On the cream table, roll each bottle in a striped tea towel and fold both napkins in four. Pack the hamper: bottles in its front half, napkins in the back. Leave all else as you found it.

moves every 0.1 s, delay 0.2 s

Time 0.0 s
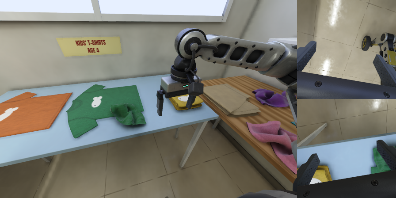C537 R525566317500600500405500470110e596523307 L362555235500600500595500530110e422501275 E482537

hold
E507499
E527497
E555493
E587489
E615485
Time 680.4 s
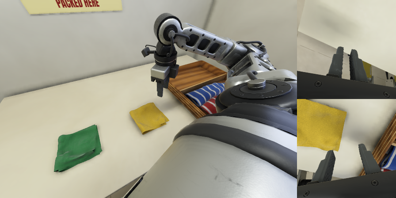C546 R513572326506600503554494584046e575541334 L394572228500600499575500566014e393525157 E457546

R470513483501516500500e462502513
R470513482501516500500e464499512
R471512482501515500500e464495510
R474510485501514500500e467495507
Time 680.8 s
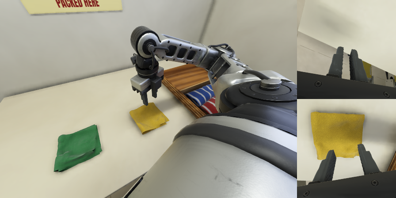C546 R499578318508600504573492568043e558543340 L394572228500600499575500566014e393525157 E457546

R479509488501512500497e472495504
R485507491501508500500e481495503
R490504494501505500500e487495502
R495502497500503500500e492498500
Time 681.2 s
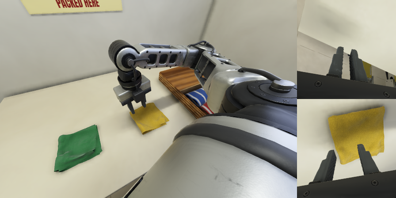C546 R489583312509599504584490553040e546540342 L394572228500600499575500566014e393525157 E457546

hold
R500500500
hold
hold
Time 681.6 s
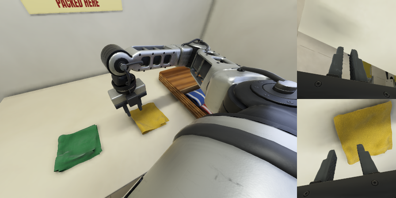C546 R487583311509599504586490550040e544540343 L394572228500600499575500566014e393525157 E457546

R500502500
R501505500500499500500e502497500
R501509500e502495500
R501511500500499500500e502497500
R501515500500498500500
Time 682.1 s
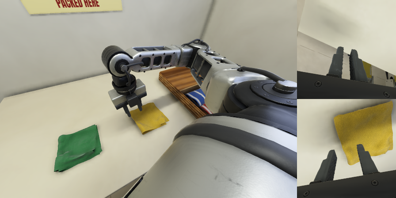C546 R487585311509599504586490550040e545539343 L394572228500600499575500566014e393525157 E457546

R501517500500498500500
R502518499
R501518499500499500500
R501516500
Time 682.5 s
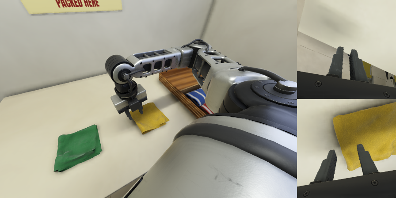C546 R487591311510599504585490552040e546541342 L394572228500600499575500566014e393525157 E457546

R500513500
R500510500
R500506500
R500503500
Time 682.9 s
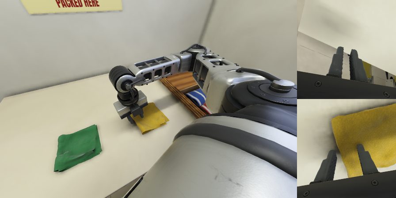C546 R488598310510599504584490553040e546544342 L394572228500600499575500566014e393525157 E457546

hold
hold
hold
R500500500
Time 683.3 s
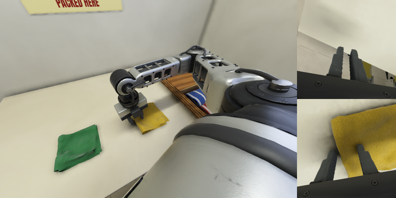C546 R488599310510599504584490553040e546544342 L394572228500600499575500566014e393525157 E457546

R500502500
R500503501
R500503500
R500502500
R500502500
R500503500
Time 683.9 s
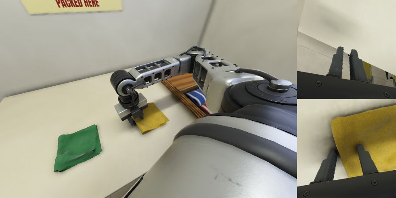C546 R488600310510599504584490553040e546545342 L394572228500600499575500566014e393525157 E457546

R500503500
R501503500
hold
R501503500500500500496
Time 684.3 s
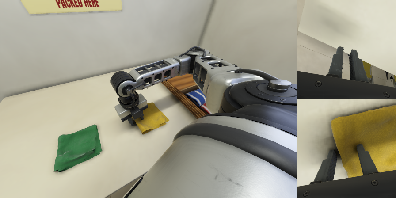C546 R488601311509599504584490553040e546545342 L394572228500600499575500566014e393525157 E457546

hold
hold
hold
R501503501500500499495
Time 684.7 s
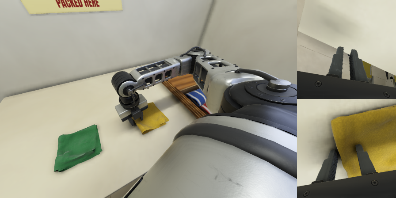C546 R488601310508600504584491553036e547545342 L394572228500600499575500566014e393525157 E457546

hold
hold
hold
R502503501500501498495
hold
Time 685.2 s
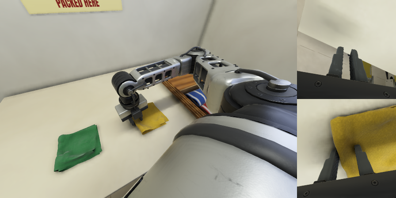C546 R487601310508600504584491553031e547545342 L394572228500600499575500566014e393525157 E457546

hold
hold
R502503501500500499495
hold
hold
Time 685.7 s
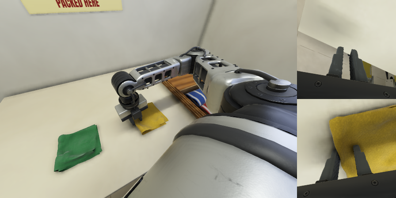C546 R487601310508600504584491553023e547545342 L394572228500600499575500566014e393525157 E457546

hold
R502503501501500499495
hold
hold
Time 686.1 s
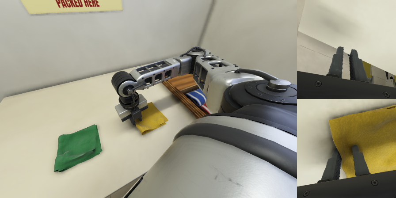C546 R487601310508600504584491553019e547545342 L394572228500600499575500566014e393525157 E457546

hold
R502503501500501499494
hold
R501503501500500499500
hold
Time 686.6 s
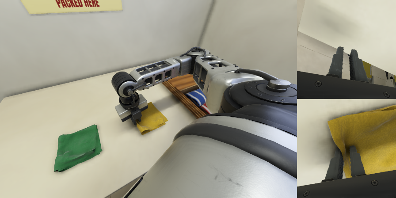C546 R488601311508600504585491553013e547545342 L394572228500600499575500566014e393525157 E457546

R501503501500500499496
hold
hold
hold
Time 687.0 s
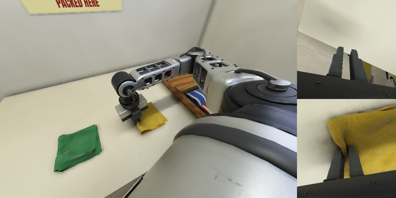C546 R488601311509599505584490553010e547545342 L394572228500600499575500566014e393525157 E457546

R500503500499500500497
R500503500499500500497
R501504500
R501504500500500500500
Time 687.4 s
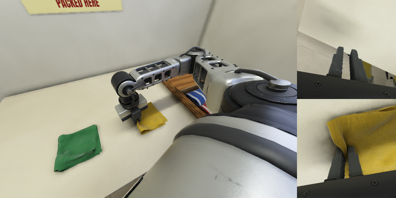C546 R488601311509599504584490553009e547545342 L394572228500600499575500566014e393525157 E457546

R501503500
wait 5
R501504500
hold
hold
R501503500
hold
hold
hold
hold
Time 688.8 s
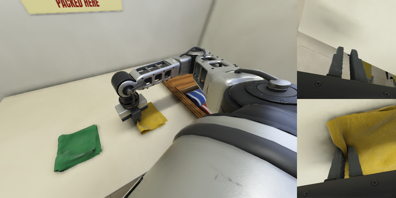C546 R488601311509599505584490553009e547545342 L394572228500600499575500566014e393525157 E457546

R501504500
hold
hold
R501503500
hold
hold
hold
hold
R501504500
hold
hold
R500503500
hold
hold
R501504500
hold
R501503500
hold
hold
hold
hold
R501504500
hold
hold
hold
hold
R501503500
hold
hold
hold
R501504500
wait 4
R500503500
hold
R501504500
hold
hold
hold
R500501500
hold
R501501500
R501500500
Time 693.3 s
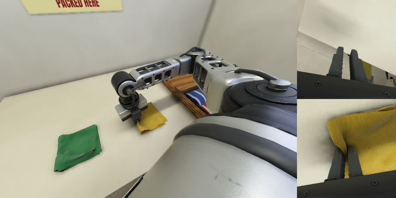C546 R488601311509599504584490553008e547545342 L394572228500600499575500566014e393525157 E457546

R500499500
R500499500
R500498500
R500497500
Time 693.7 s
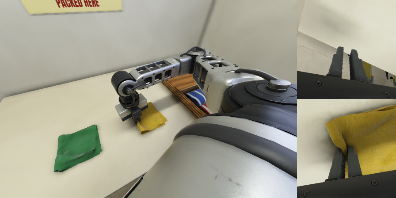C546 R488601311509599504584490553007e547545342 L394572228500600499575500566014e393525157 E457546

R501496500
R501494501500500500495
R502491502
R503488502
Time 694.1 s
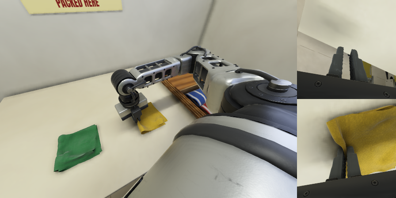C546 R488599311509599504584490553005e547544342 L394572228500600499575500566014e393525157 E457546

R505484502
R505482502
R505481503
R506481504
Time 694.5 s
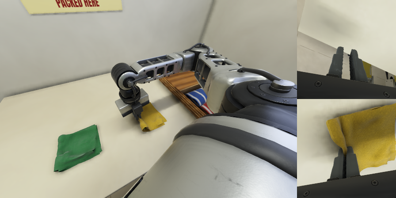C546 R490593312509600504584490553003e549541342 L394572228500600499575500566014e393525157 E457546

R507482504
R507482505
R508483505500501500500
R509484506
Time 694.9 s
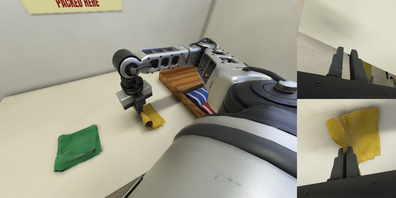C546 R493585313509599504584490553003e553537342 L394572228500600499575500566014e393525157 E457546

R510484507
R510484507
R510485507500501499500
R510485507
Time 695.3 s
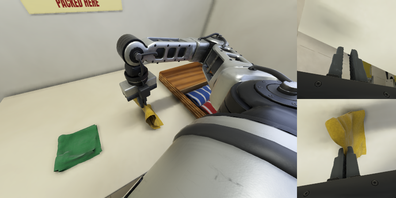C546 R497577316509600504585490552003e558534341 L394572228500600499575500566014e393525157 E457546

R511485508500501500500
R511485508
R511486508501501500500
R511486508
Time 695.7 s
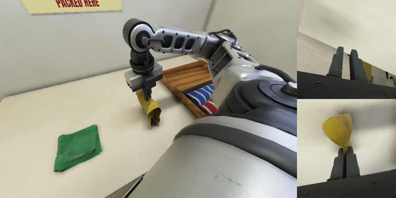C546 R501571319509600504585490551003e564532339 L394572228500600499575500566014e393525157 E457546

R512486509500501499500
R512487510
R511488511500501499500
R511488511
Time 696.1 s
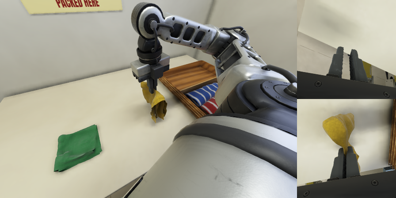C546 R506564323510599504586489550003e569530337 L394572228500600499575500566014e393525157 E457546

R512489512501501499500
R512490513e511495494
R512490513501502499500e511490493
R511490513e512490493
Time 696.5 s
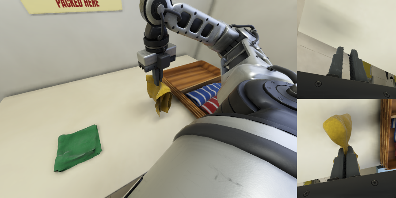C546 R512559328511599505587488549003e574529335 L394572228500600499575500566014e393525157 E457546

R510492512501501499500e510489493
R509494510e508491494
R506495507e505495496
R504496505e503498498
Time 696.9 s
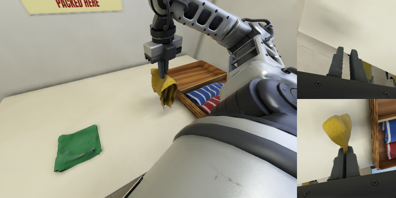C546 R516555334512599506587487547003e578524332 L394572228500600499575500566014e393525157 E457546

Re501498499
hold
hold
hold
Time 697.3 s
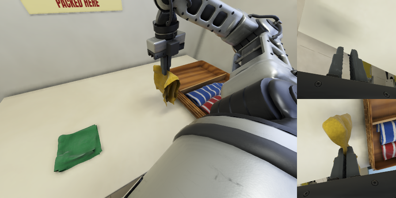C546 R518554335512599506587486547003e579524331 L394572228500600499575500566014e393525157 E457546

hold
hold
hold
hold
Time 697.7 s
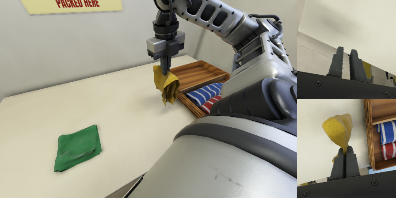C546 R518554335512599506587486547003e579524331 L394572228500600499575500566014e393525157 E457546

hold
hold
hold
hold
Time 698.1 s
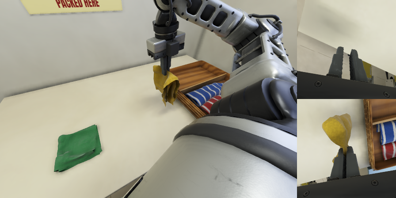C546 R518554335512599506587486547003e579524331 L394572228500600499575500566014e393525157 E457546

hold
R501497500 L500497500
R501491500e500490500 L500491500e500491500
R500483500e500481500 L500483500e500482500
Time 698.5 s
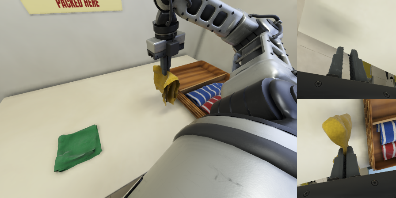C546 R518554335512599506587486547003e579524331 L394572228500600499575500566014e393525157 E457546

R500477500e500476500 L500477500e500476500
R500474500e499475500 L500474500e500476500
R500474500e498476501 L500474500e500477500
R500477500e499478500 L500477500e500478500
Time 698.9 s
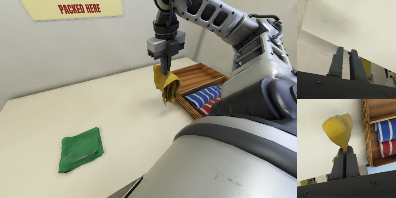C546 R518554335512599506587486547003e579522331 L394571228500600500575500566014e393524157 E457546

R500484500e500481500 L500484500e500480500
R500492500e501488500 L500492500e501488500
hold
L500500500
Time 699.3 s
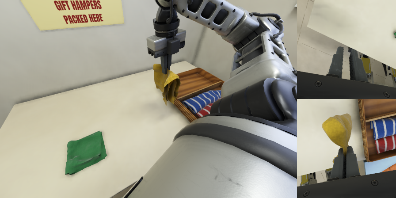C546 R518554335512599506587486547003e579523331 L394572228500600499575500566014e393525157 E457546

hold
hold
hold
hold
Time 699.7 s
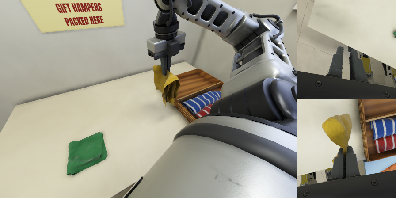C546 R518554335512599506587486547003e579523331 L394572228500600499575500566014e393525157 E457546

R502501503
R504502507500501500500
R508504511
R511505514
R513506518
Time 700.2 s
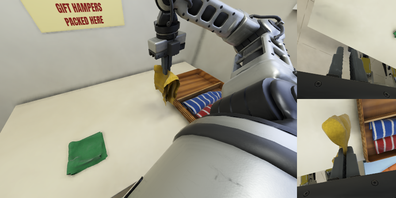C546 R520555338512599506588487546003e581525330 L394572228500600499575500566014e393525157 E457546

R515507521501501499500
R516507522
R516507522
R516507523500501500500
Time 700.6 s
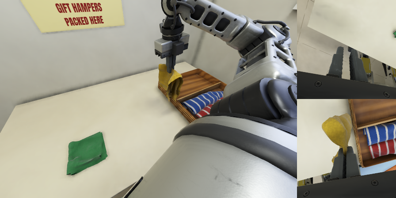C546 R526558347513599506588486545003e585527327 L394572228500600499575500566014e393525157 E457546

R516507523
R516507522501501500500
R516507522
R517507522
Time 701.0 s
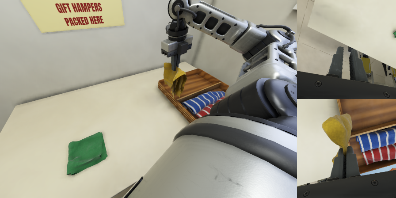C546 R533561357513599506589486544003e588529325 L394572228500600499575500566014e393525157 E457546

R518506521501501499500
R519505520
R520504519501500499500
R521503519501500498500
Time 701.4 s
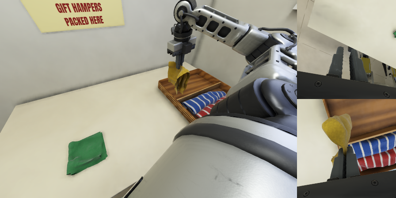C546 R541564366514599506589485543003e590530323 L394572228500600499575500566014e393525157 E457546

R522502518501500498500
R523502518502500498500
R523502518502500497500
R523502517501500497500
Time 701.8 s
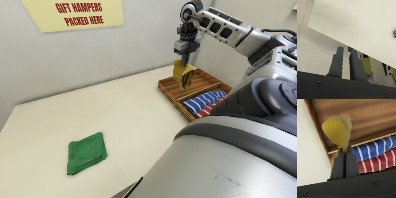C546 R551565374516598508588482543003e592531322 L394572228500600499575500566014e393525157 E457546

R523502517501500497500
R523502517502500498500
R523502517502500498500
R523501517501500497500
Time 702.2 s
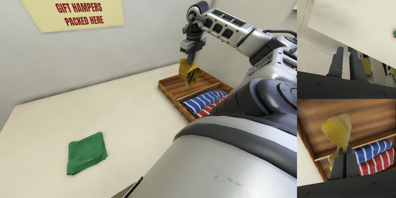C546 R561566382520598510588478543003e593531321 L394572228500600499575500566014e393525157 E457546

R522501518501500497500
R522502518502500497500
R523502517502500497500
R524502516502500497500
